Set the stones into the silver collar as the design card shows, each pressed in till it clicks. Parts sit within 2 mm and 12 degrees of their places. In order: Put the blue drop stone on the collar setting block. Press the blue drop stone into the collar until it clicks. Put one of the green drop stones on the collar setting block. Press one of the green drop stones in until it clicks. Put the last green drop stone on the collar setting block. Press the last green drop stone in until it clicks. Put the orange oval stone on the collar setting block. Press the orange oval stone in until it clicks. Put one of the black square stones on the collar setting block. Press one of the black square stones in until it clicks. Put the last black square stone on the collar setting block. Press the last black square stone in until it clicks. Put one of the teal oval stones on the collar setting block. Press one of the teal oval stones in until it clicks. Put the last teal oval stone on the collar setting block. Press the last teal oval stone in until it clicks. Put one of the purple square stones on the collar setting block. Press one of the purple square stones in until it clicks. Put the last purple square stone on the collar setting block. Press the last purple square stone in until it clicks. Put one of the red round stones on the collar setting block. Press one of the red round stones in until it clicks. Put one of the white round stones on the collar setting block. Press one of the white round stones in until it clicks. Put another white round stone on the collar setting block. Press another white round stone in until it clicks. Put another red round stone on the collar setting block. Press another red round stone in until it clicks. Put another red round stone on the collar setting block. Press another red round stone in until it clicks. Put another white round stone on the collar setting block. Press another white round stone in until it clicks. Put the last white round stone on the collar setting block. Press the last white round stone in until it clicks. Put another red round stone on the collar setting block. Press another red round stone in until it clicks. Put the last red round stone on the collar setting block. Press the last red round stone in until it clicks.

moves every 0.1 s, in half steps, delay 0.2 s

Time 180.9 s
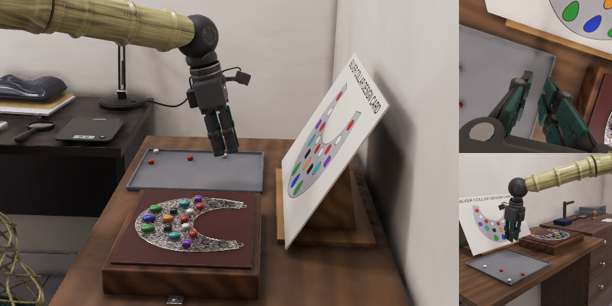C521 R502611567526597498493500400021e395527498

R509530612e551502573
R507532592e544508562
R506532569e533510547
R504532548e527512535
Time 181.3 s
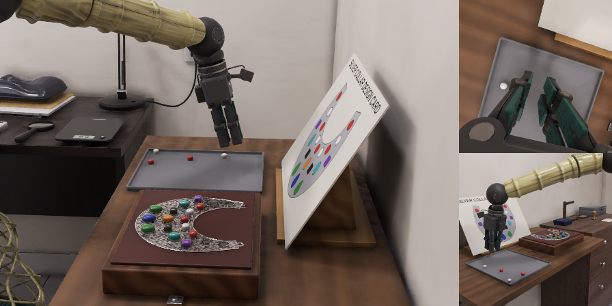C521 R504616589525597498493500400021e406527514

R503528527e517512518
R502520511
R500510503
hold
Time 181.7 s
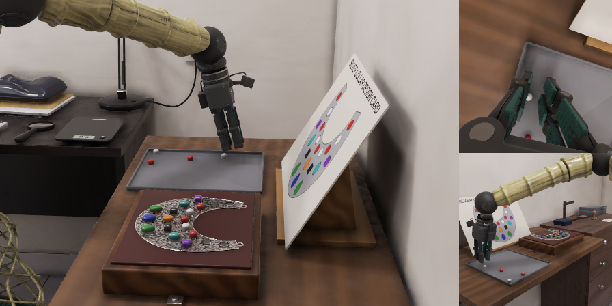C521 R505623598526597498493500400021e411529519

hold
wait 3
R498500499
hold
hold
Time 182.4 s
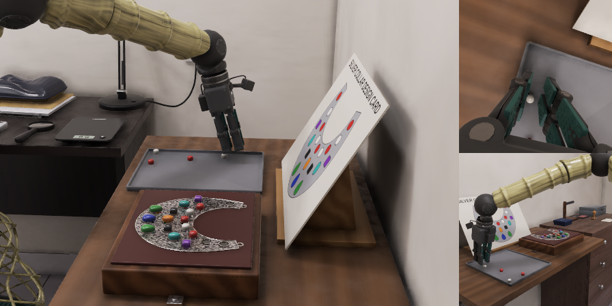C521 R505623598526597498493500400021e411529519

hold
R499502502
R498506503
R498506503
R498506503
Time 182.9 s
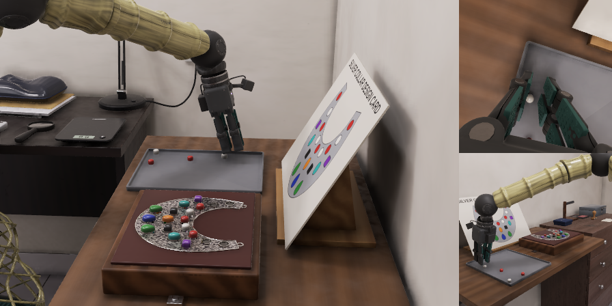C521 R505624598526597498493500400021e411529519

R499508502
R499512502
R500510500
R500508500
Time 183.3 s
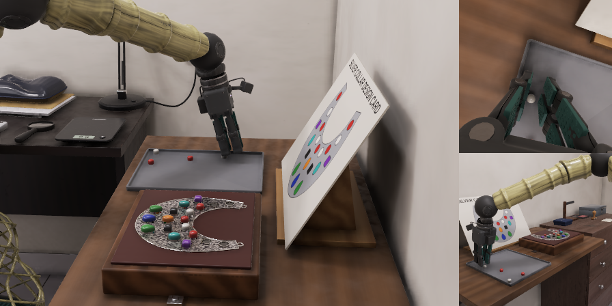C521 R504625599526597498493500400021e411530519

hold
hold
R502500501500502500487
hold
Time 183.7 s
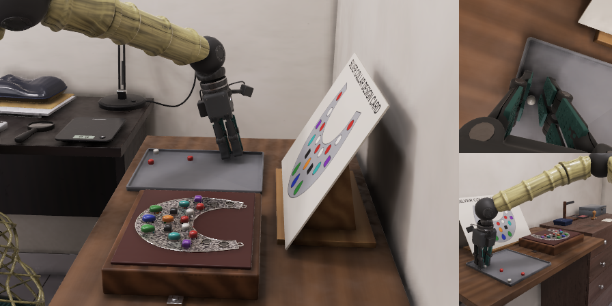C521 R504627599526597498493500400021e411530519

R499500502
hold
hold
R500500500
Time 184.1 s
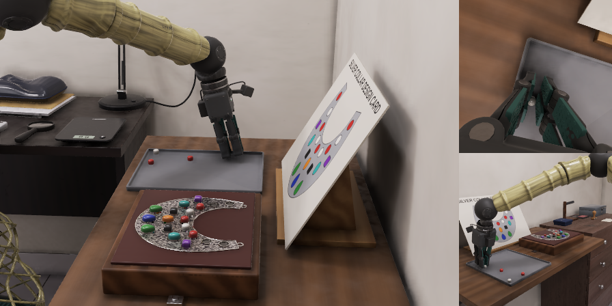C521 R504627599526597498492500400012e411530520

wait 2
R500486500e498500496
R499470494e492492491
R498452469e479484475
R496442438e463480455
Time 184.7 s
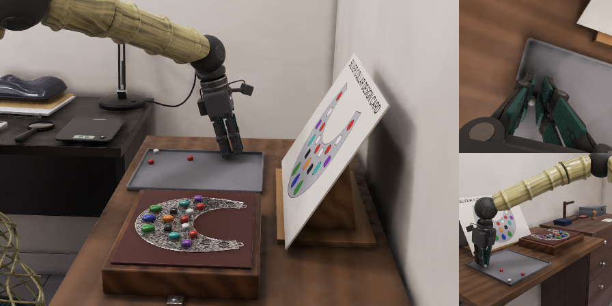C521 R504624598526597498492500400012e411529519

R495444406e453486435
R495456386e447494424
R496464375e444500421
R494472371e444504424
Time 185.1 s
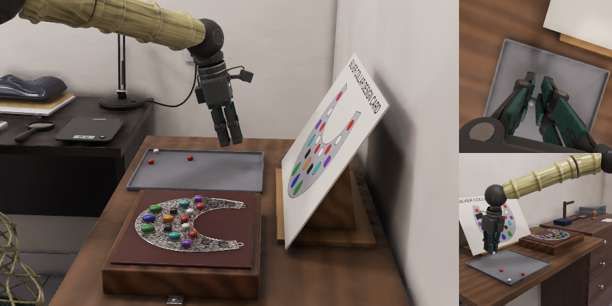C521 R503613580526597498492500400012e401526506

R494478371e445510427
R494484371e445512430
R495488369e446516435
R493490368e446518438
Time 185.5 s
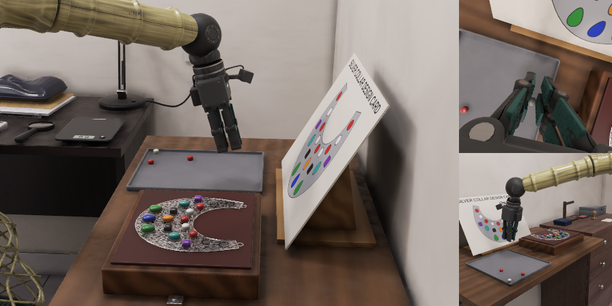C521 R502608549526597499493501400012e389528490

R492496370e448524442
R494500374e454524448
R495506386e461524456
R497510403e469522465
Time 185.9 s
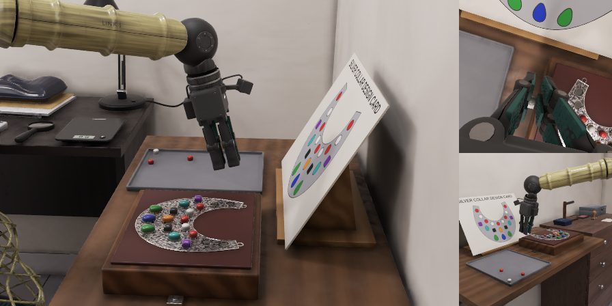C521 R500607524526597499493500400012e378533477

R496516428e477522473
R498520446e486518482
R499522472
R499518492
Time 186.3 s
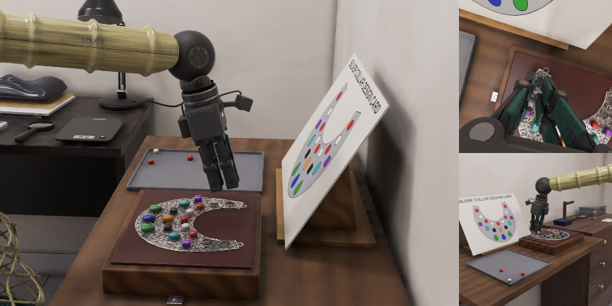C521 R499611507526597498492500400012e373538471

R500510503
R500502503
hold
hold
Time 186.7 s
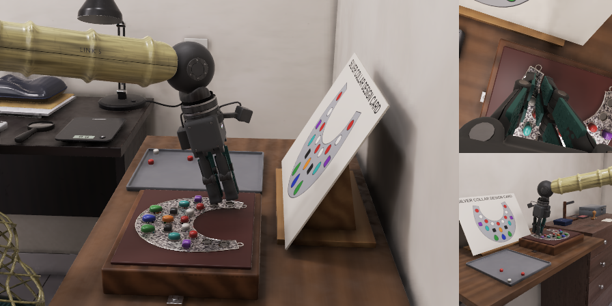C521 R499613506526597498492500400012e373539470

hold
hold
R500498503
R499498504
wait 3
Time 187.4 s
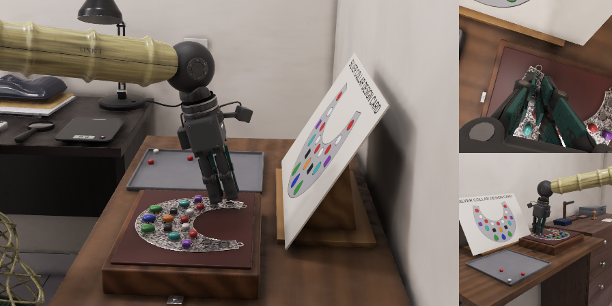C521 R499613506526597498492500400012e373539470

R502502501500498500500
R502506501
R502506501
R500506500
R500504500
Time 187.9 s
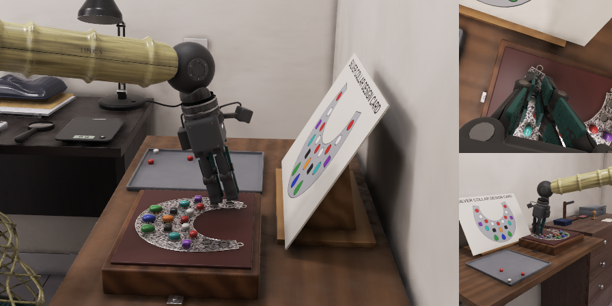C521 R500614506526597498493500400012e373539470

R499504502
hold
hold
R499502502500500500510
R499502502500500500506
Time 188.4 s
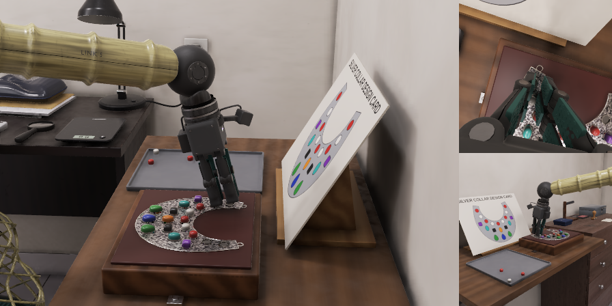C521 R500615506526597498493500400012e373539470

hold
hold
R502494501
R503486502
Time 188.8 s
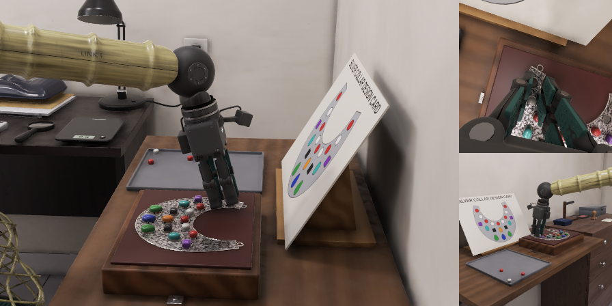C521 R499615506526597498493500400019e373539470

R504482501
R507486500
R507492500
hold
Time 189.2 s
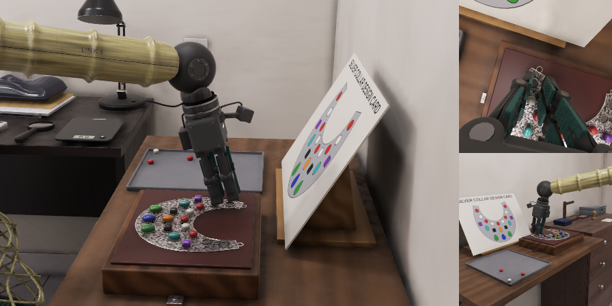C521 R500613506526597498493500400019e373538471

hold
R499498502500500500481
hold
R500500500
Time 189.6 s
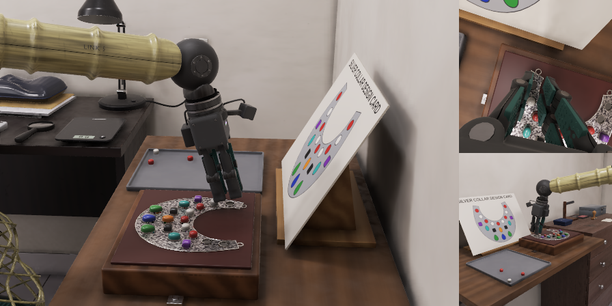C521 R501612506526597498493500400012e374538471

hold
hold
R499504502
R499510502
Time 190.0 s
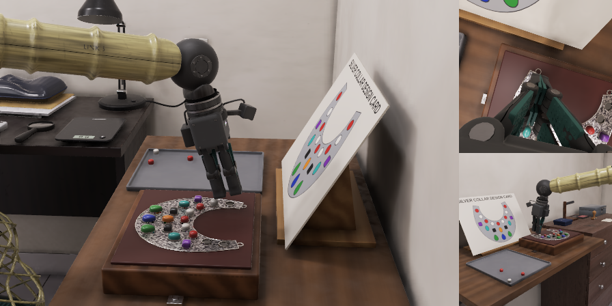C521 R501612506526597498493500400000e374538471

R500512500
R500510500
R500514500
R500518500
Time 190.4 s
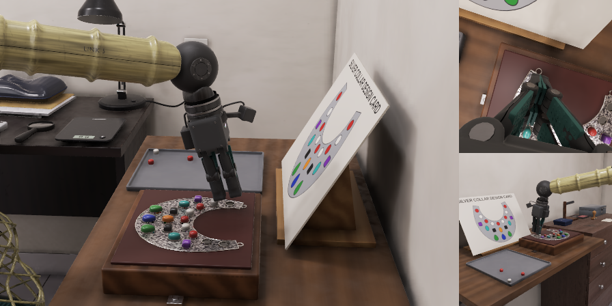C521 R501613506526597498493500400000e374538471

hold
hold
hold
R500504500e498506496
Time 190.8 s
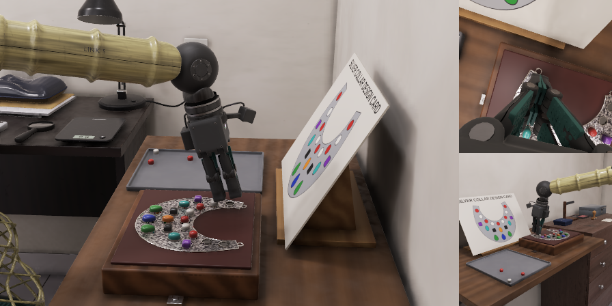C521 R501614506526597498493500400000e374538471

R499490504e495502496
R490472527e494490501
R480458557500494497500
R469464589500484497500
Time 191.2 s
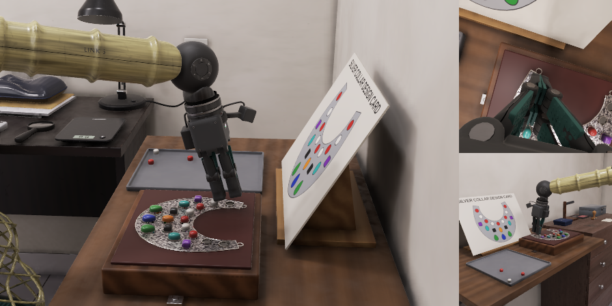C521 R500612508525597498493500400000e373538471

R462480609500474497500e495480506
R459492616500462497500e498492503
R456498619502452497500e502500501
R455500621504448495500e506504502
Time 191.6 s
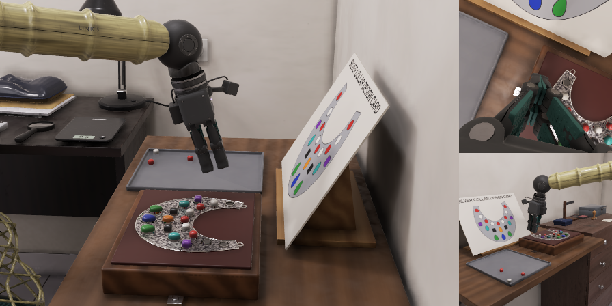C521 R493606529528596502512499401000e372534473

R454500623504448495500e510506503
R454504620502448497500e517508508
R455508621505448496500e522510511
R455510618505448496500e526514512
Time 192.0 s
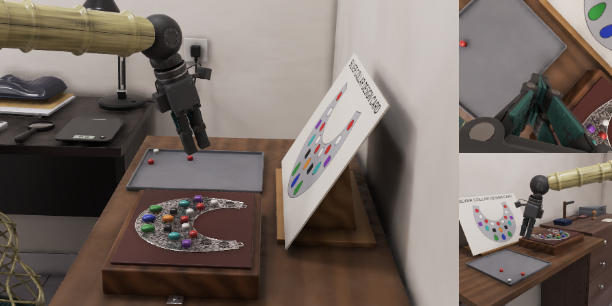C521 R483606555529595514548499412000e374534474

R452512619507448498500e532516514
R452514619507448498500e537520517
R453516617507446498500e543522522
R453522614507446498500e548526526
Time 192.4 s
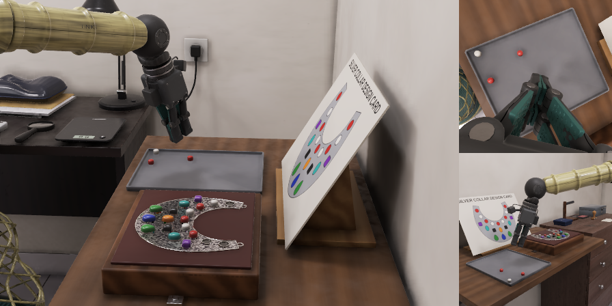C521 R473608580523593527577499436000e381536477

R452526611507448498500e551530528
R457530598508450499500e550540527
R465532581507450500500e548546523
R474534558507458500500
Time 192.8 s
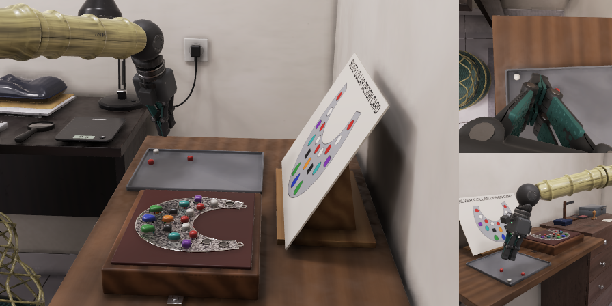C521 R463615605511592538596500474000e391542483

R482532541506468499500
R489526524503482500500
R494518511
R498510503
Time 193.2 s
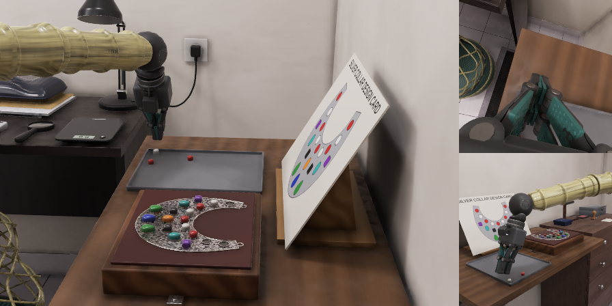C521 R459621613503591542600500493000e398549487

hold
hold
hold
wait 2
R501500498
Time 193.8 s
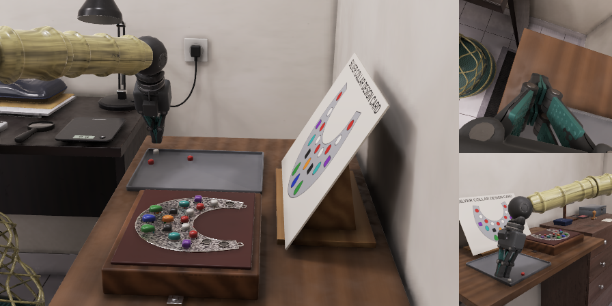C521 R459622613503591542600500493000e398549487

hold
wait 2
R500506500
R500510500
R500514500
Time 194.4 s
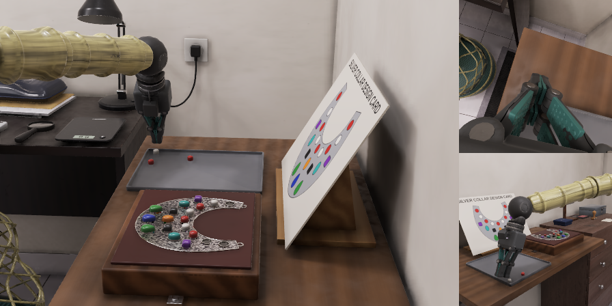C521 R459623613503591542600500493000e398550487

R499514502
R499512502
R498510499
R499506492e498512493
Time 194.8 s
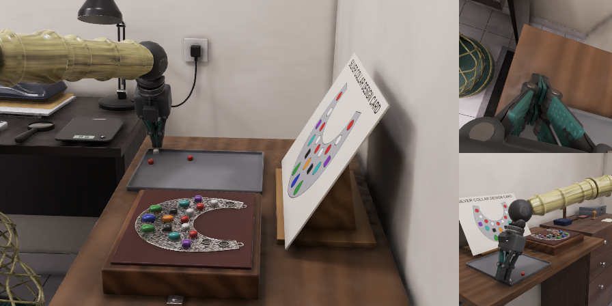C521 R459625613503591542600500493000e399551487

R498502486
R498498479
R499498477
R499500482
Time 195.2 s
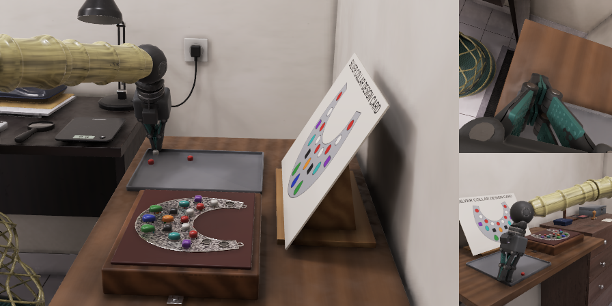C521 R459626609503591542600500493000e397552485

R500498487
R500490493
R501482498500502500515
R503486500497522500500e493478502
